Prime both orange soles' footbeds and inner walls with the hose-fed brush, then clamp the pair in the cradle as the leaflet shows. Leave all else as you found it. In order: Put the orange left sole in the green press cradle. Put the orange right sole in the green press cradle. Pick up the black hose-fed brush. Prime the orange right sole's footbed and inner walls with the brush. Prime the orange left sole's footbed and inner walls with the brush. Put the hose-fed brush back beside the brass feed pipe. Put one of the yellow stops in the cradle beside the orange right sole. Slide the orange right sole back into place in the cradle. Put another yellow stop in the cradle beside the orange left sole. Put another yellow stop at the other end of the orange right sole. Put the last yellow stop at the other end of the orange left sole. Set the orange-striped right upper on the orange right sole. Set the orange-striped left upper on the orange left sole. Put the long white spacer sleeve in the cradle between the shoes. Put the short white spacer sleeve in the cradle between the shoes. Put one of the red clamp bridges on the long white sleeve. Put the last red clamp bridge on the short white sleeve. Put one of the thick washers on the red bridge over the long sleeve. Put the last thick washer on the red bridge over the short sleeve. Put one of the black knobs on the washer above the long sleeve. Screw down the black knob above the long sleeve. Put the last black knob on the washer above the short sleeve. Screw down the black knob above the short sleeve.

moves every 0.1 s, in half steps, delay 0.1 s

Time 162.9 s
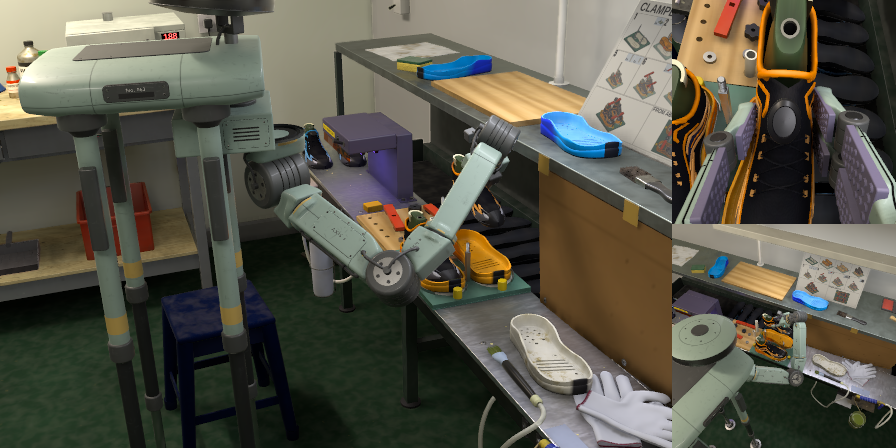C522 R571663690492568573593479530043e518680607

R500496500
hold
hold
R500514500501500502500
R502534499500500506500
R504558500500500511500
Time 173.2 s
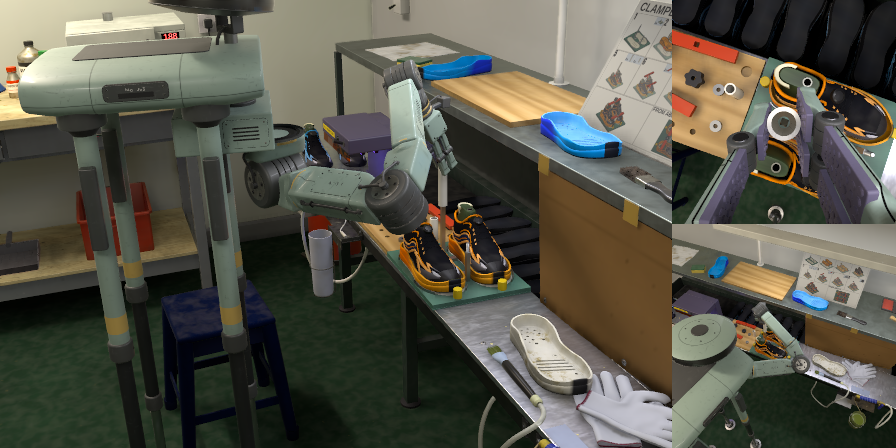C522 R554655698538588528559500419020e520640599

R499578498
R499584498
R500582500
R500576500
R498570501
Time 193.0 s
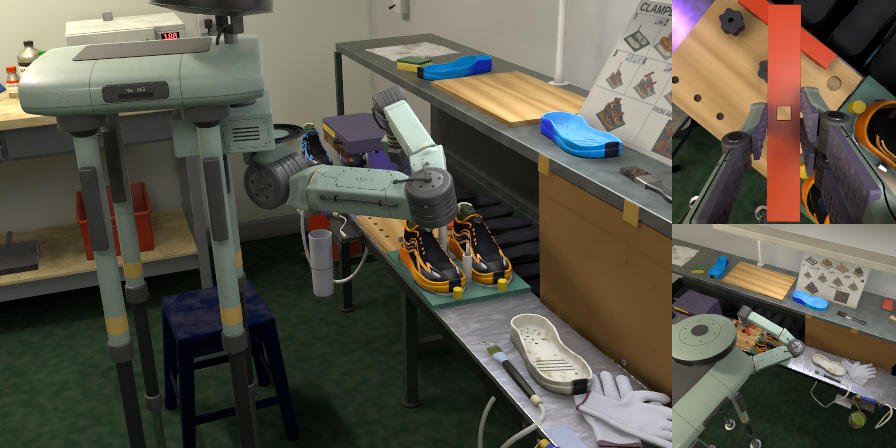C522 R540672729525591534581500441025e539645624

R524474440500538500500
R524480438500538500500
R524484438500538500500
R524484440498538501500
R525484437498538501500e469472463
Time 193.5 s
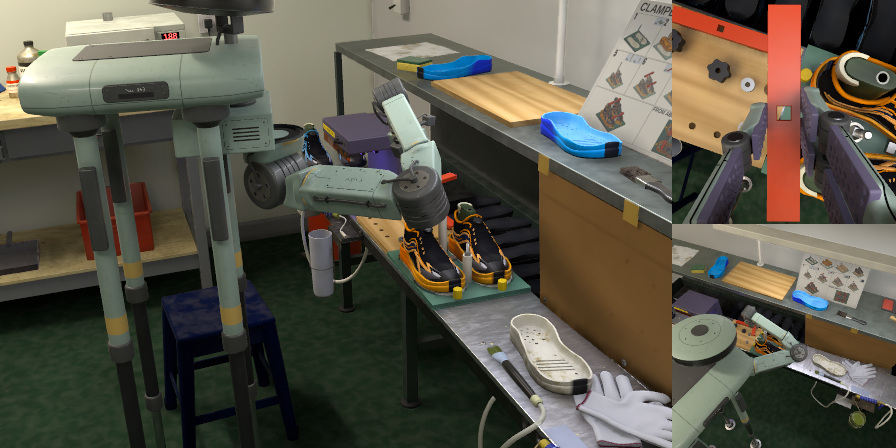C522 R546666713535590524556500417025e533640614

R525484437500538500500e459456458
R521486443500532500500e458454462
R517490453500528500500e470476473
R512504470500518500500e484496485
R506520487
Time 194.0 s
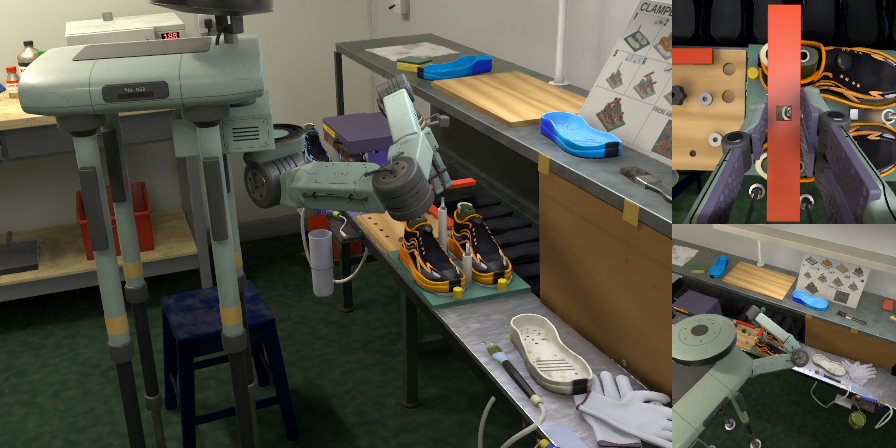C522 R552663699540591513529500404025e524632604

R501518497499502498500
hold
hold
hold
R500502500
R500506500
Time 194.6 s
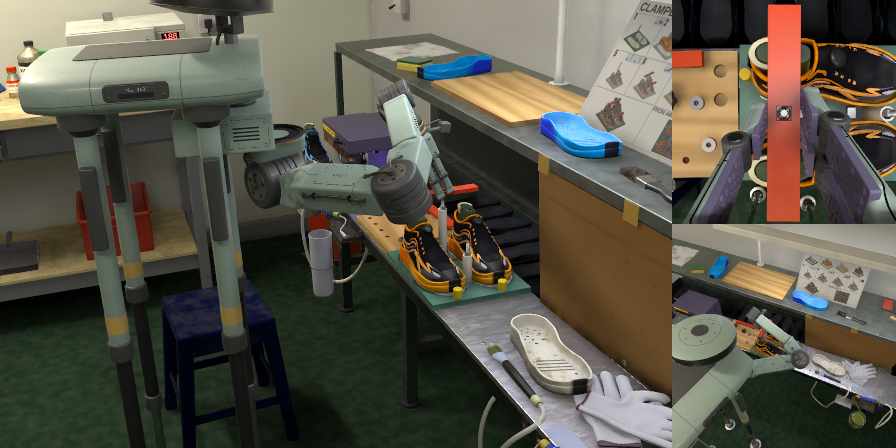C522 R552666698541590512527500404025e523633603

R500510500
R500512500
R498512501
R500512500
R500510500
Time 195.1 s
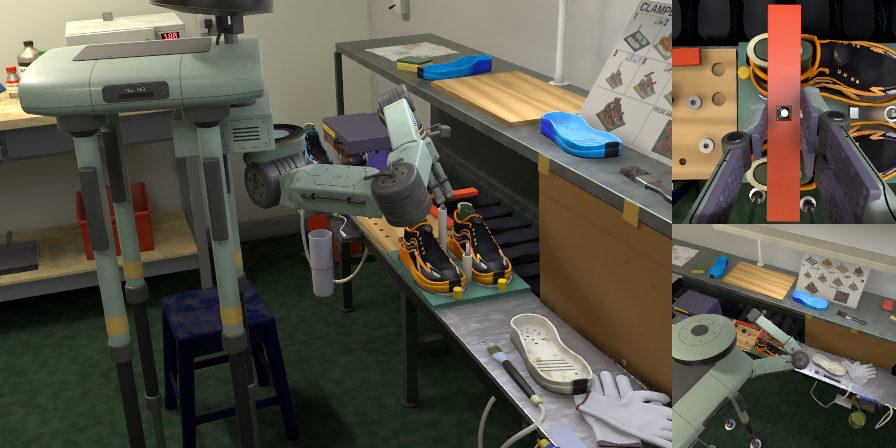C522 R552669698541590512527500404025e523635603

R500510500
R500510500
R499512498
R499512498
R500510500
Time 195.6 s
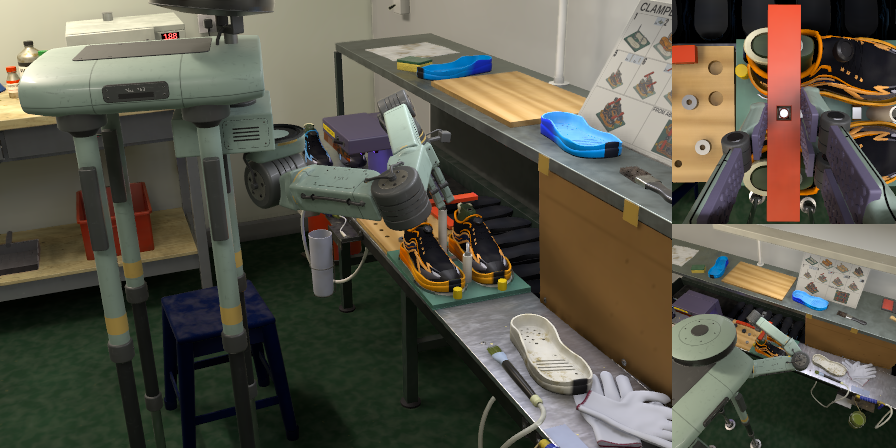C522 R552672698541590512527500404025e523636602

R500510500
R498512501
R500512500
R500508500
hold
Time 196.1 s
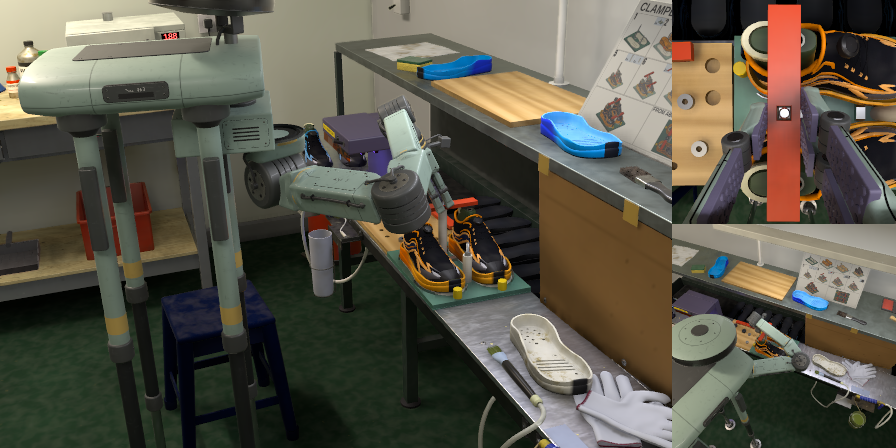C522 R552675698541590512527500404025e523638602

hold
R500500500500498500510
R500500500500498500509
hold
hold
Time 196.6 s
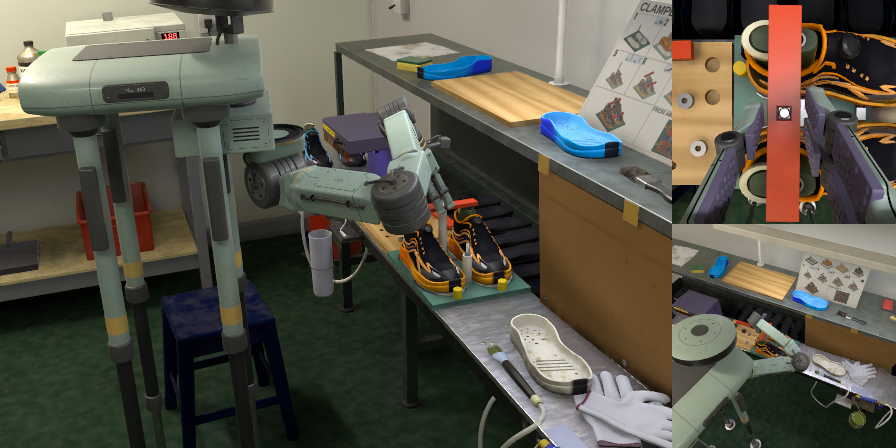C522 R552675698541590512528500404034e522638602

hold
hold
R500480500
R500460500
R501442504502490499500
R502438510501478497500
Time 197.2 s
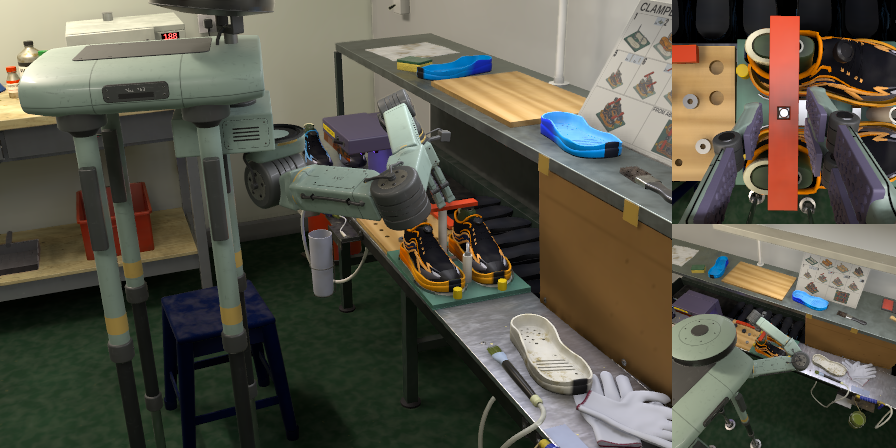C522 R552670698541590512529500404034e522636602

R504440516500468496500
R504452522502464495500
R505476530502462495500e512522508
R506502538502462495500
R508524548502462495500
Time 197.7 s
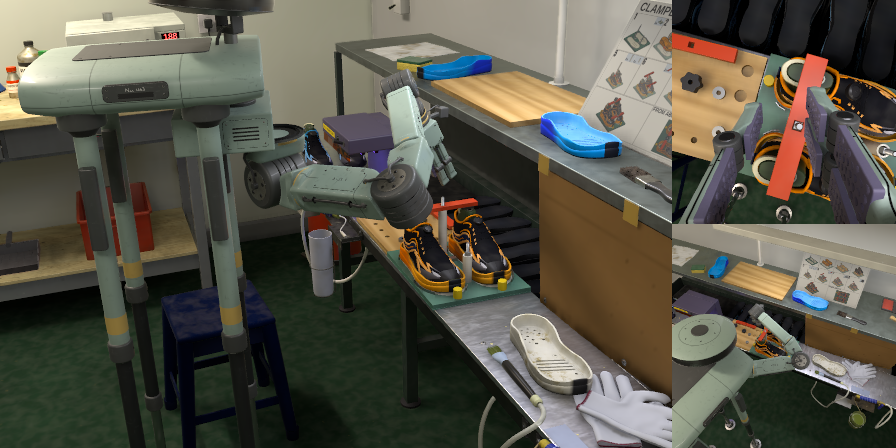C522 R553659705538588527558500419034e524637604

R507536553502460495500
R507540553502460495500
R506540551504462494500
R506540549504464494500
R506540551502462495500
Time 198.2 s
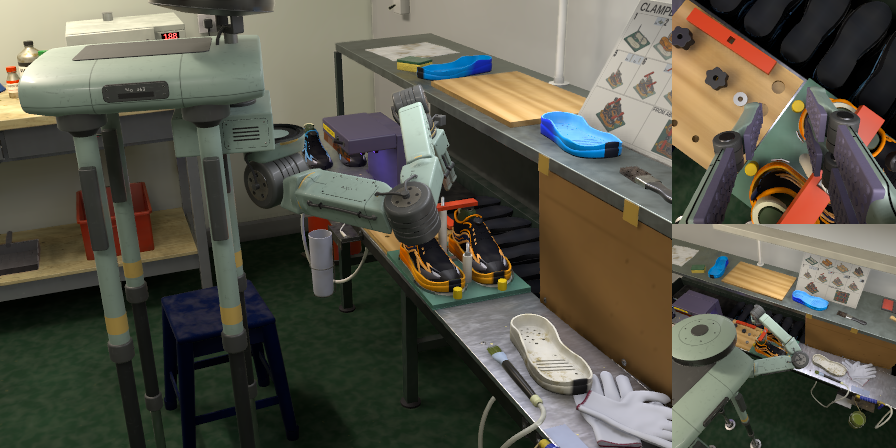C522 R555669718530586541583498444034e529648609

R508538548502462495500
R508538548502462495500
R506538549502462495500
R506538549502462495500
R506540549504462494500
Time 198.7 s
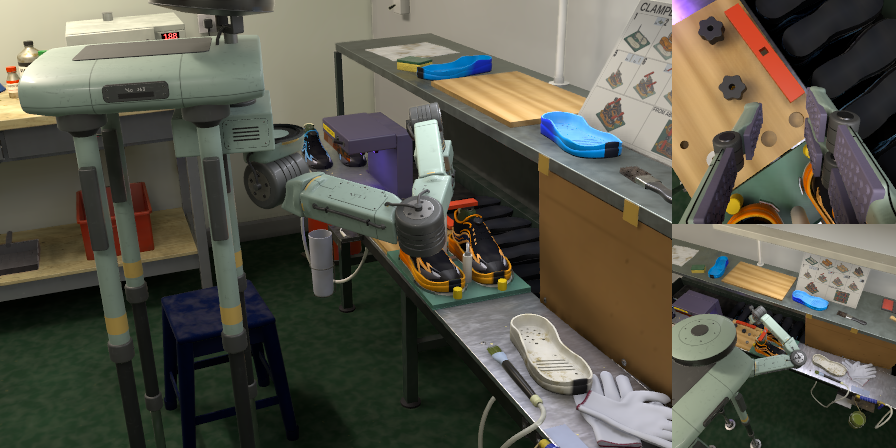C522 R557678730519584550596495472034e533655614

R506540549504462494500
R506538549502462495500
R506538549502462495500
R506540551502462495500
R508540548502464495500e516528543
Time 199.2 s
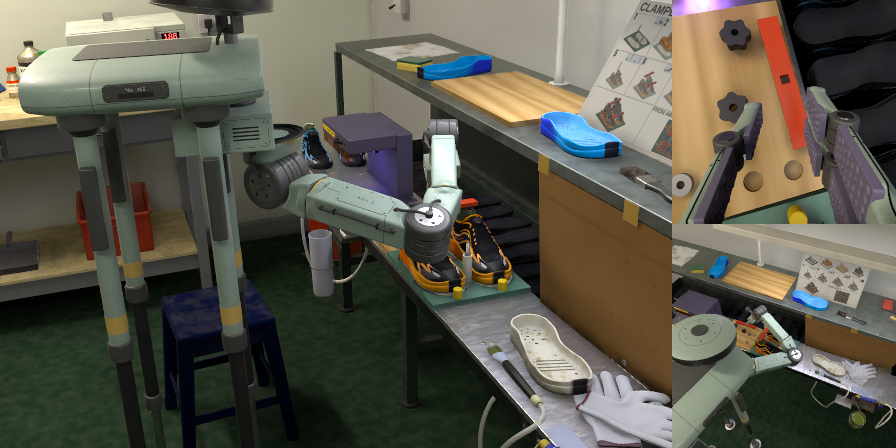C522 R558689743504583556599491507034e537663623

R505538547502466495500e515528546
R505532541502472495500
R501528532501482497500
R500524523502490499500
R498516511
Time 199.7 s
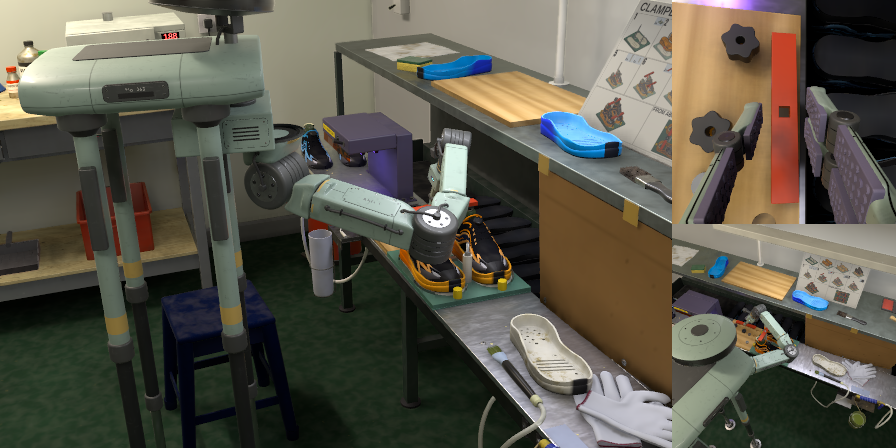C522 R559698754492582557594488531034e541670635

hold
hold
hold
R503508507499502503500
R503518514498502505500
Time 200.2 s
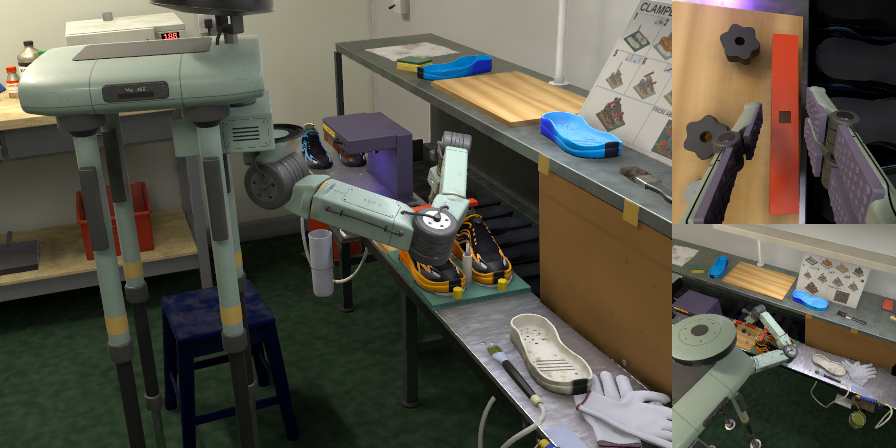C522 R559699755492581557594487531034e541670635

R500524517496500512500
R499522515495500515500
R499518513497500514500
R499512509497500510500
R500508504
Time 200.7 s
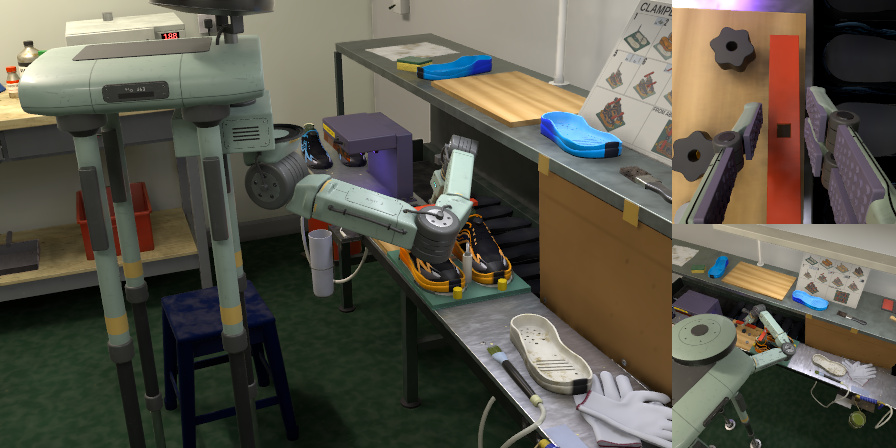C522 R559704759483582554595499531034e542672641

hold
hold
R500498500500500500485
hold
R500500500
hold
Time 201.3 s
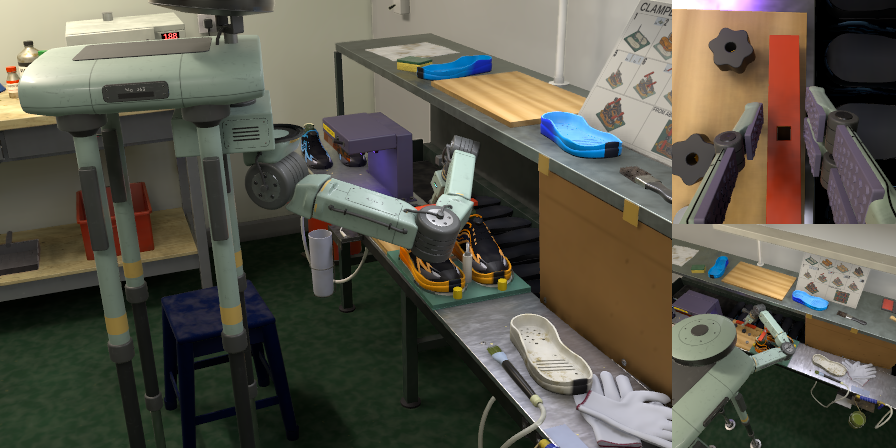C522 R559705759482582554595500531027e543672641

hold
hold
hold
R500500500500500500490
hold
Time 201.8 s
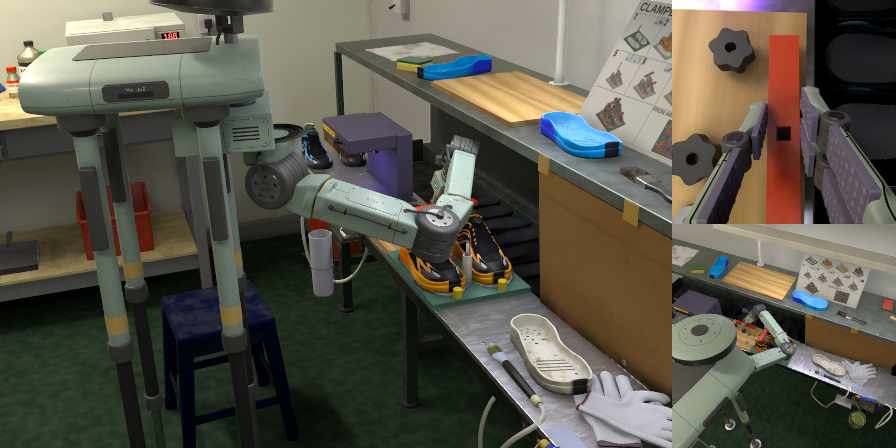C522 R559705759482582554595500531025e543672641

hold
hold
hold
R499492498502500495500
R497480499504500488500
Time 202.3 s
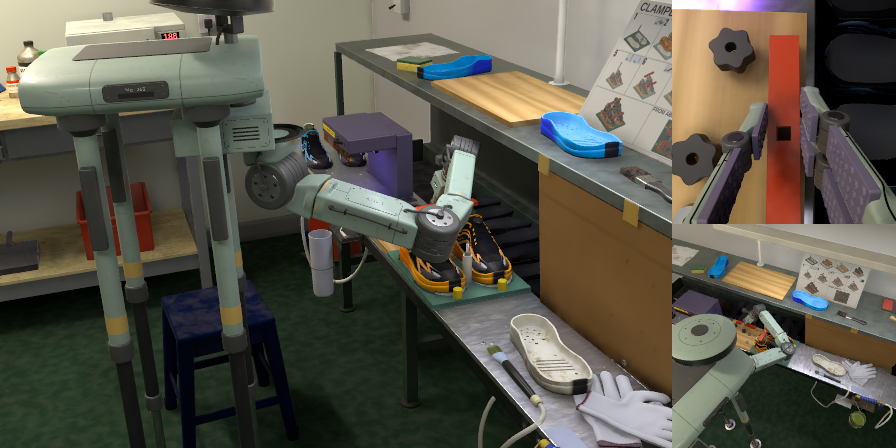C522 R559705759482582554595500532025e543672641

R497462497506502481500
R496448491507506478500
R496432474505518485500
R493422458503530497500
R491416448501536504500
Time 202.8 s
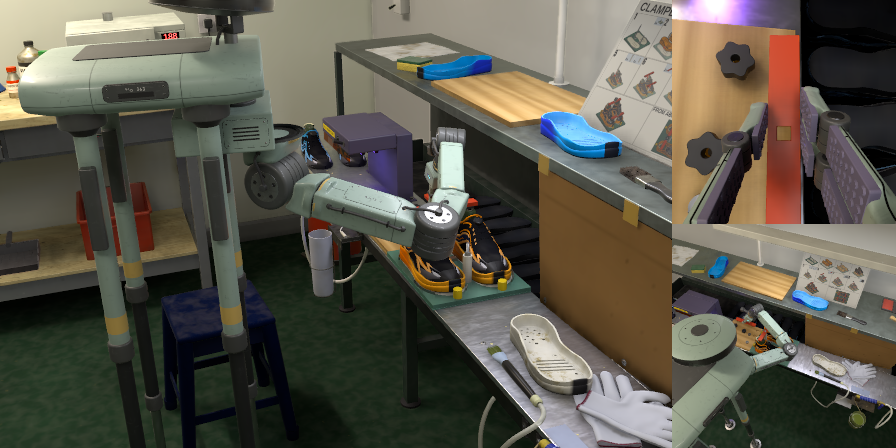C522 R558692755500581559596484522025e541665632

R491416448502536506500
R493416447502536506500e488462462
R492416445501538504500
R492420445501538504500
R493426441501538504500
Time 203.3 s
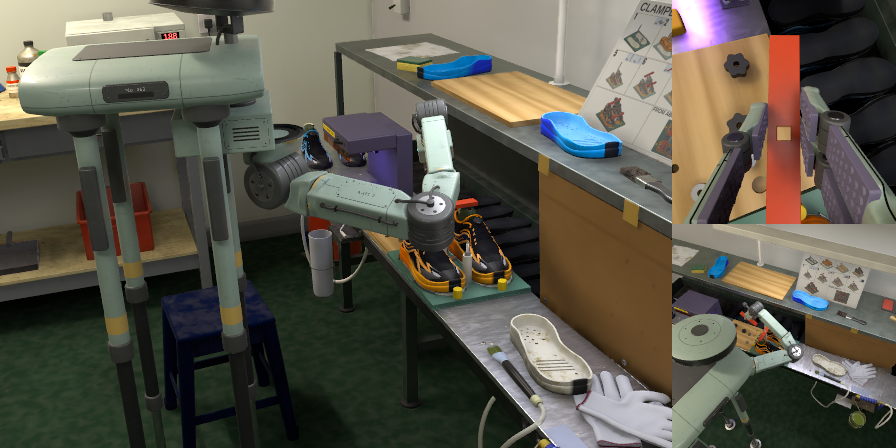C522 R556672743515580558599488492025e538656623

R496440433502538506500
R499454423502538506500
R504474413501536504500
R507488404501536504500
R506498402501536504500
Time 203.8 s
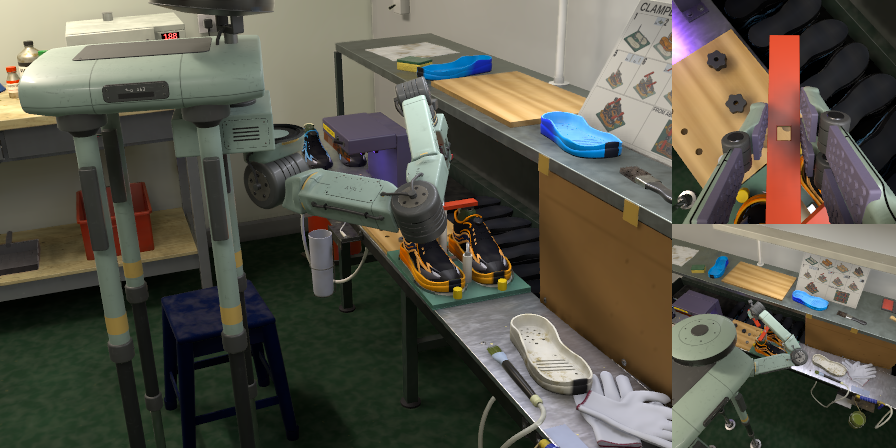C522 R556658721533580551590491456025e527647607

R507500399501538504500
R507500399501538504500e435516441
R509502398502538506500
R510510400502538506500
R512520406500538504500
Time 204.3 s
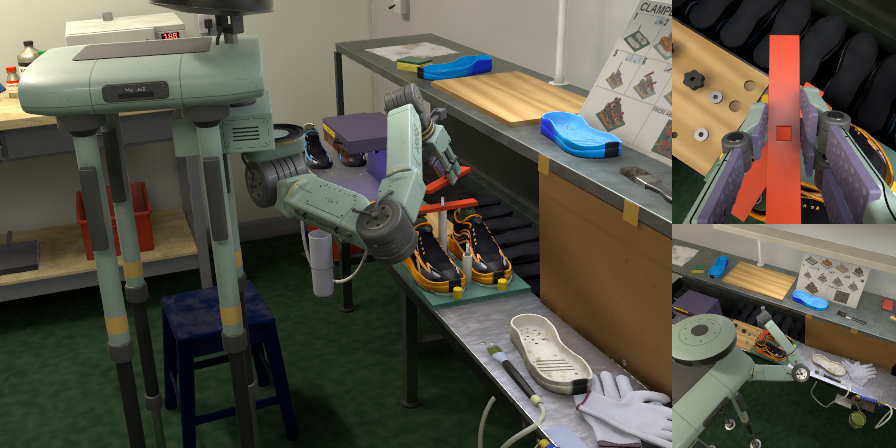C522 R557658698544580541572495431025e513650594

R518534410500538504500
R520546418501538504500
R522554423501538504500
R524556427501536504500
R521552437501532504500
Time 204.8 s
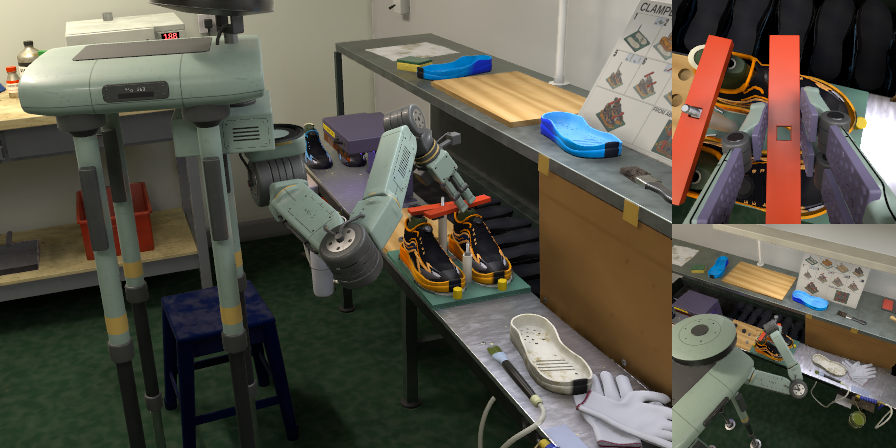C522 R562668675553581526545499411025e497657585

R516544451501526502500
R508538471498516501500
R503534486
R501520497
R500506500500500500500
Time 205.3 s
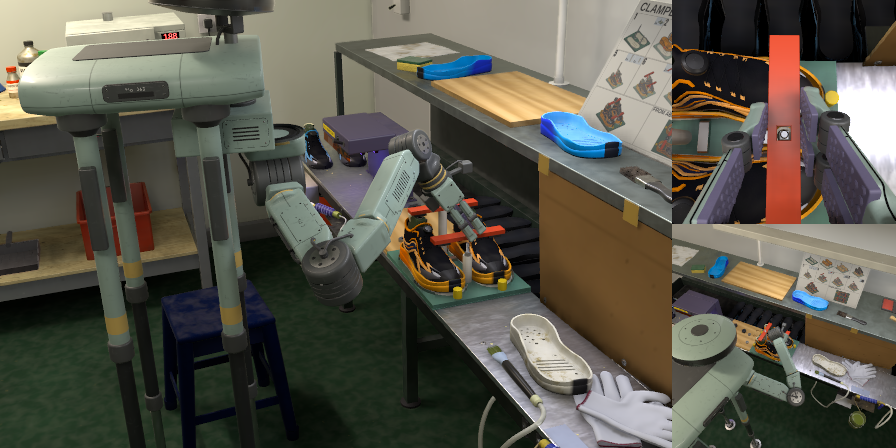C522 R565679664555582516527500404025e489664583

hold
hold
R500502500
R500506500
R500510500
R498510501
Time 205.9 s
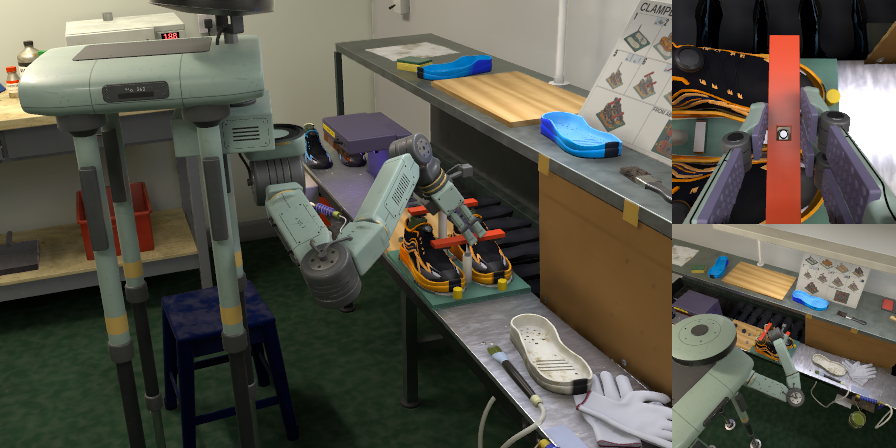C522 R565681664555582516527500404025e488665583

R498510501
R500512500
R500512500
R500512500
R500510500
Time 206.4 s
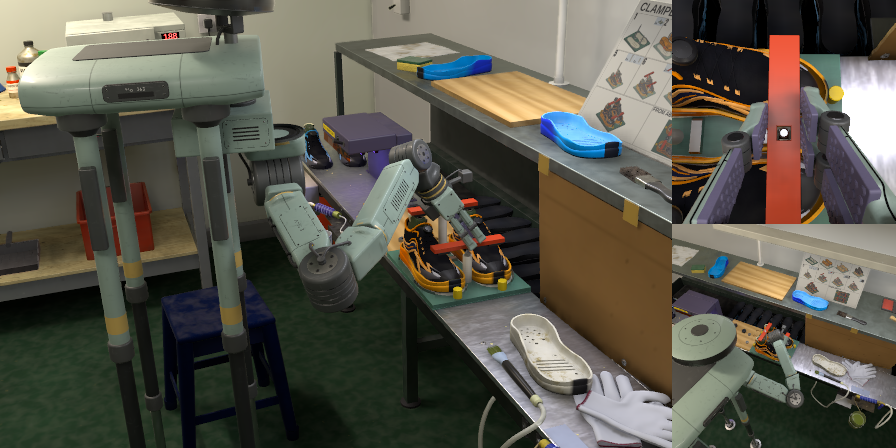C522 R565684664555582516527500404025e487667583

R500510500
R500512500
R500512500
R500510500
R500510500
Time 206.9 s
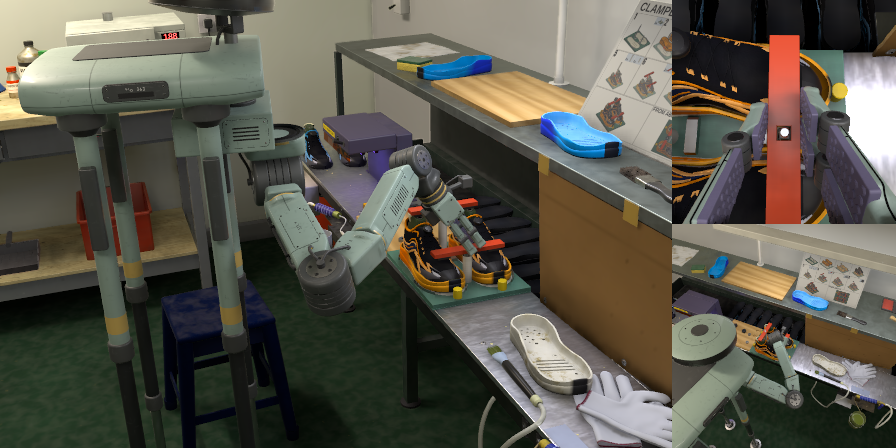C522 R565688664555582516527500404025e486669583

R500512500
R500510500
hold
hold
R500502500500500500510
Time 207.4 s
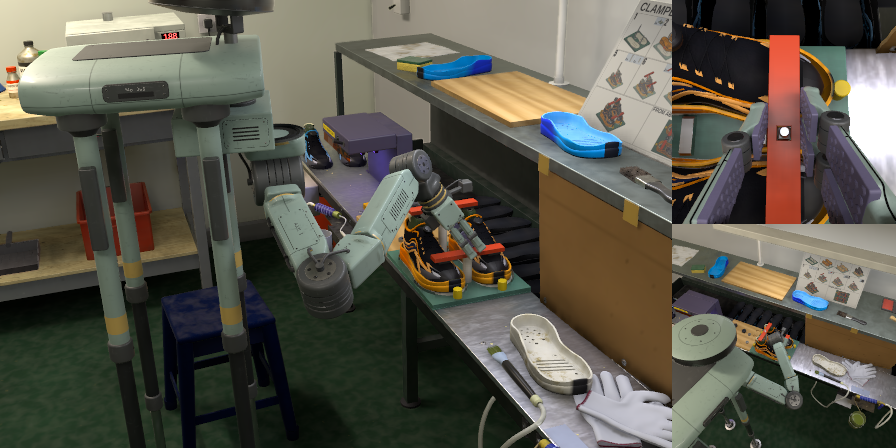C522 R565690664555582516527500404025e485670584

R500502500500500500509
hold
hold
hold
hold
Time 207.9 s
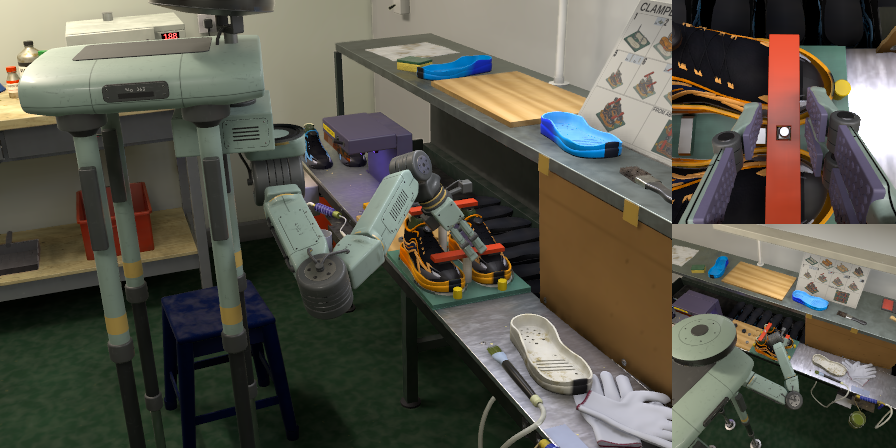C522 R565690664555582515527500404034e485670584

hold
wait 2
R500478500
R496456500
R478434500498496505500
R460420500495494510500
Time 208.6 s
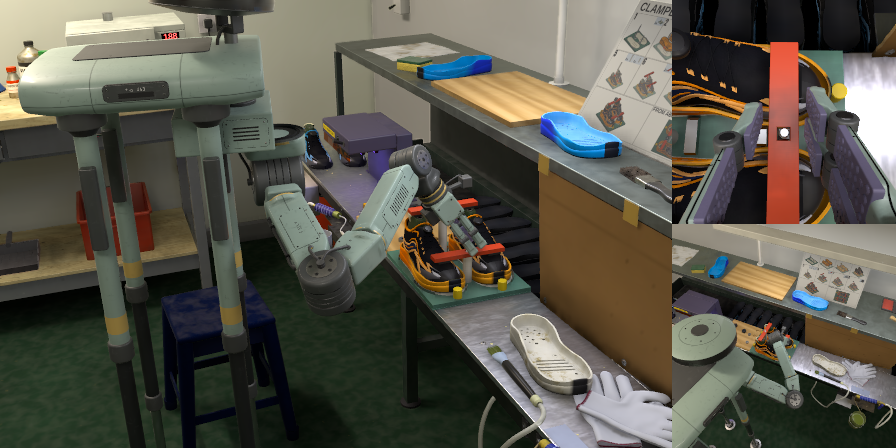C522 R564684664555582516528500404034e487665583

R443416507493492515500
R432420519492490518500
R430440546490488519500
R433464572490488519500
R438484592493488520500e573396541
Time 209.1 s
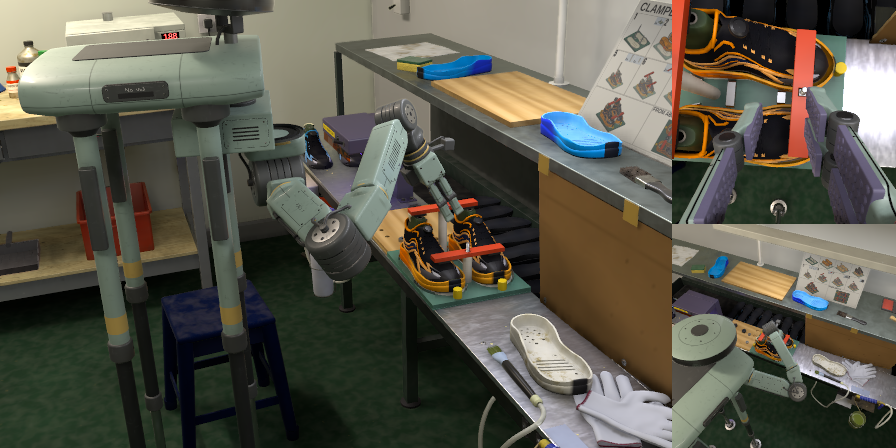C522 R550666669544589514535498406034e494648583

R442496601493488520500e579394556
R443502605492490518500
R447506603492490518500
R453522603493488520500
R462538598493488520500
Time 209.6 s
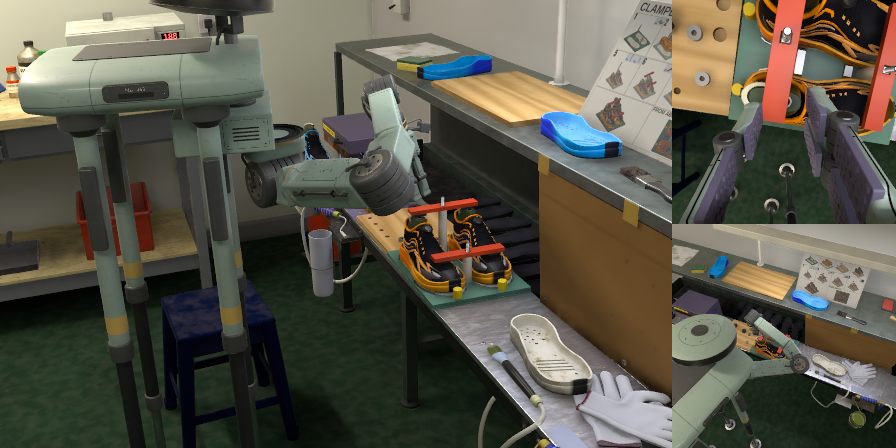C522 R534664697526596509545496411034e521621605

R477562588493488520500
R490582576493488520500
R502596563494490517500e560540576
R508600557494490517500e554552570
R509596552495490515500e545554562
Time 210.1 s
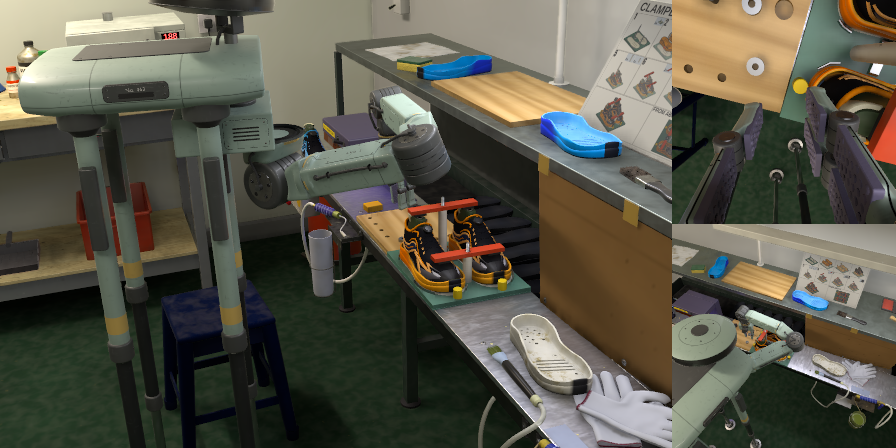C522 R531683717509600503554498416034e538625627

R508584544496492512500
R506564528496494508500
R503546514
R501522504
R500508500
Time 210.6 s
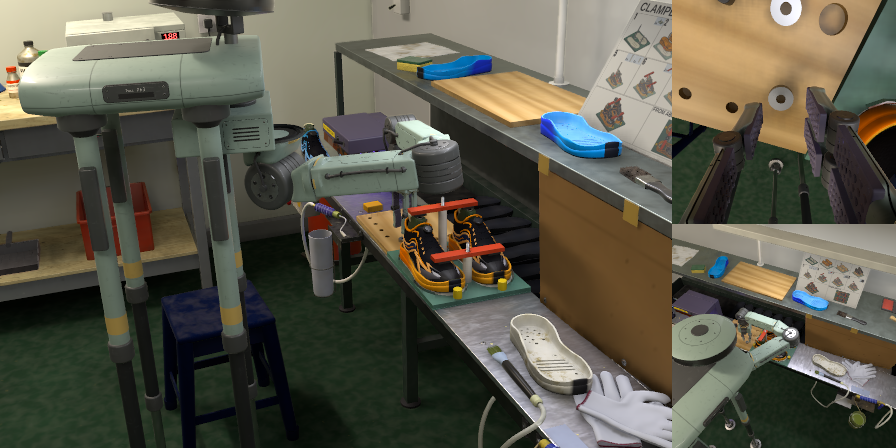C522 R532701725500600499558499419034e544633636

hold
hold
R501514502501500502500
R501528502
R499532503
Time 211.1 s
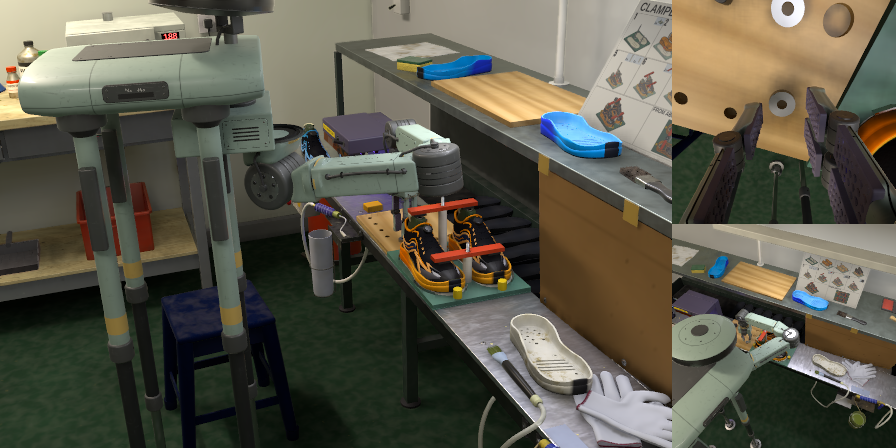C522 R532703725500600500558500419034e544634636

R498528501
R498516501
hold
hold
R500500500500500500485
hold
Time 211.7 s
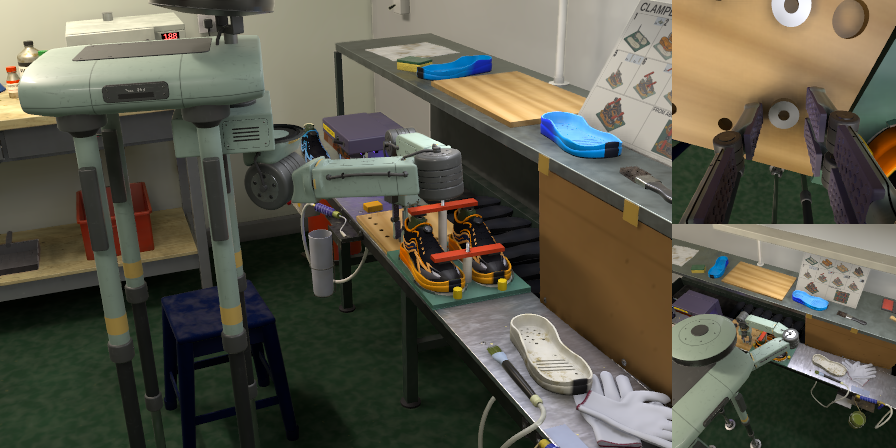C522 R532708725500600500558500419034e544637636

hold
hold
hold
R500500500500500500494
hold
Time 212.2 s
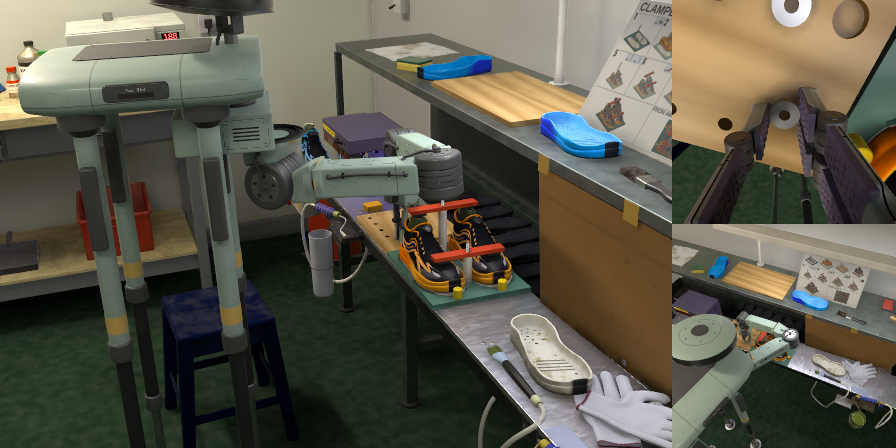C522 R532708725500600500558500419022e544637636

hold
R504480499500498500500
R507458497
R517432494500494500500
R527416488500490500500
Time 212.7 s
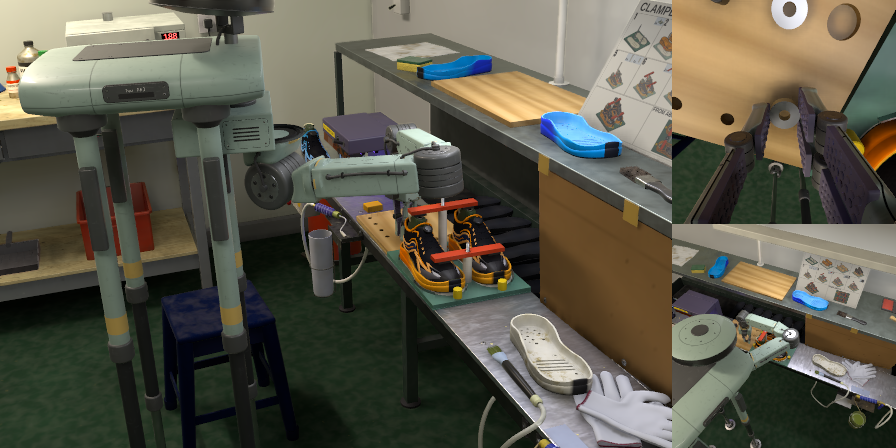C522 R533702725500600500559500420022e543633635

R535404485500486500500
R536400482500486500500e485464482
R539404473500486500500e483472477
R543410456500484500500e477474466
R546428436498484501500e471484451
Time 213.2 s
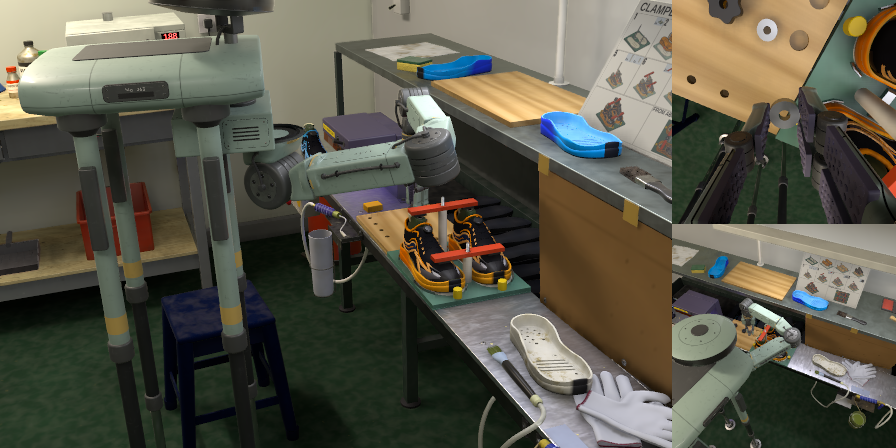C522 R541679721500600501568500426022e540625630

R548446422498486501500e467498442
R546460417500486500500e457486437
R537474422500488500500e451470444
R523496448497492499500
R511516477
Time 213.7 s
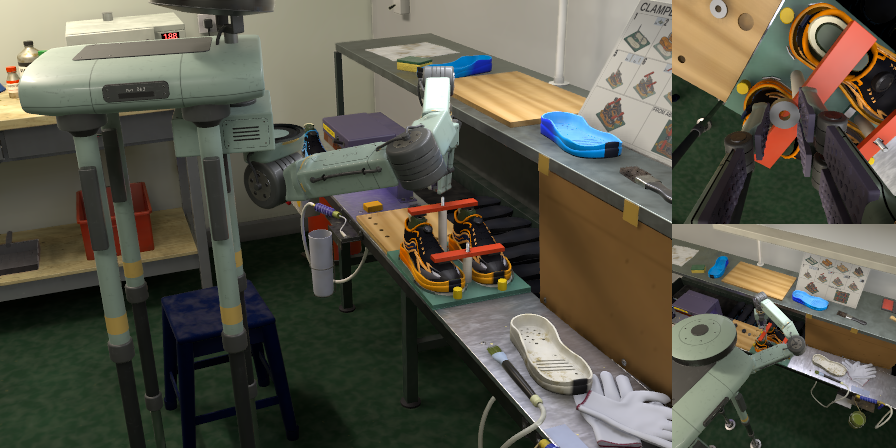C522 R553665700500600501577501436022e528620614

R506518493
R501508497500500500500
hold
hold
hold
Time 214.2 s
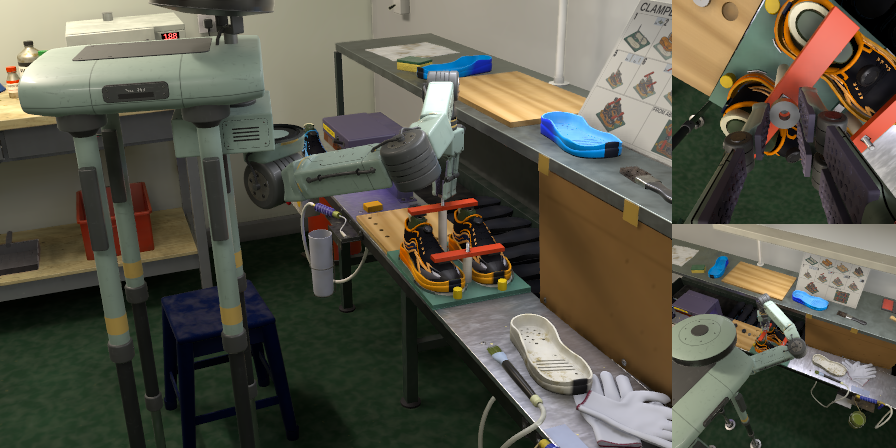C522 R554668698500600500578500437022e528621613

R500502500
R500504500
R500508500
R500510500
R500512500
R500512500
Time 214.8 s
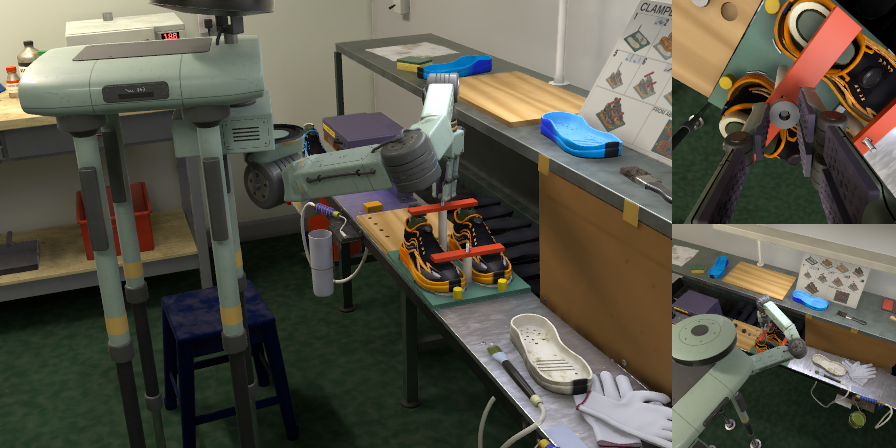C522 R554669698500600500578500437022e528622613

R498512501
R498512501
R500512500
R502512499
R502508499
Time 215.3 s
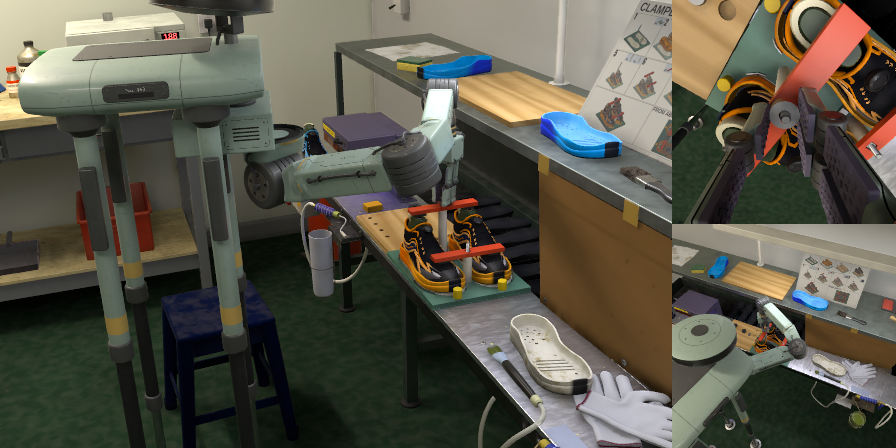C522 R554673698500600500578500437022e529624612

R500504500
hold
hold
R500502500500500500510
hold
hold
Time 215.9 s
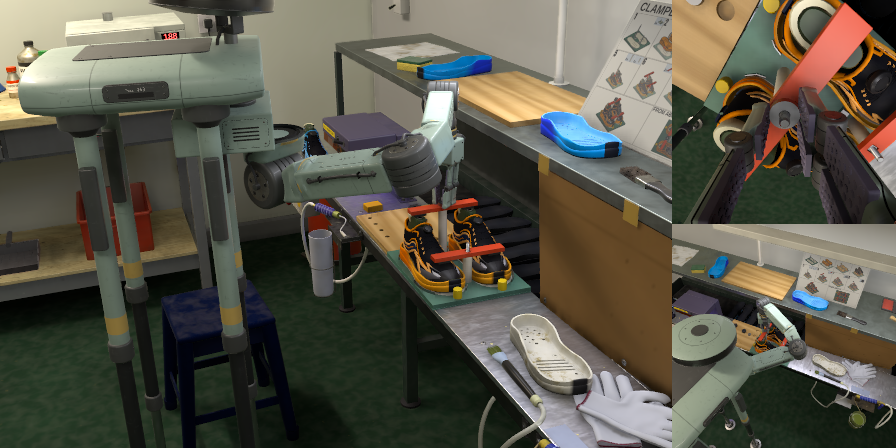C522 R554673698500600500578500437026e529624612

hold
hold
hold
R500482500
R500460500500498500500
R498434507500492500500
